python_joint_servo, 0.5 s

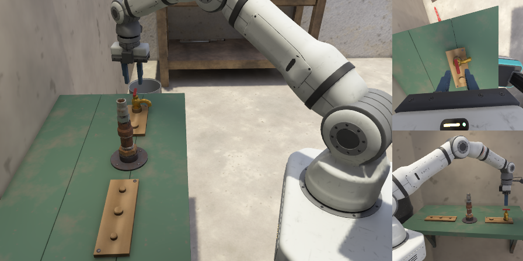R joints 28 57 59 0 65 -129, 685 -327 133, 0 0 -100, -98 -19 0, 34. Torso joints 524. Base. Camera 211 578 647, 22 -78 -58, -96 -28 1
arm.servo_j([0.482, 0.990, 1.025, 0.001, 1.127, -2.248])
arm.gripper.move(0.034)
torso.move(0.524)
base.move(0.000, 0.000, 0.000)

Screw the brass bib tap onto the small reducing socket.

arm.servo_j([0.483, 1.010, 1.023, -0.006, 1.103, -2.385])
base.move(0.000, 0.000, 0.001)
